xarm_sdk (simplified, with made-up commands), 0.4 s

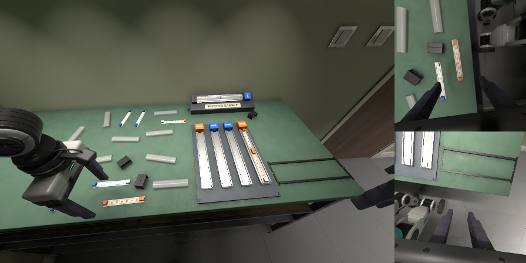R 259 -400 153, 0 0 -100, 8 -100 0, 38. L 301 293 81, -1 0 -100, -99 -12 1, 96. Base. Head 0 46. Camera 151 0 499, 70 0 -72, 0 -100 0
right.set_servo_cartesian([259.1, -399.9, 152.6, -179.9, -0.2, 4.8])
right.set_gripper_position(252)
left.set_servo_cartesian([301.2, 292.8, 80.8, 179.6, 0.0, -83.4])
left.set_gripper_position(637)
base.move(0.0, 0.0, 0.0)
head.move(0.1, 46.0)

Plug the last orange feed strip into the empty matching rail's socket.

left.set_servo_cartesian([301.7, 293.0, 51.4, 179.9, 0.0, -83.3])
left.set_gripper_position(139)
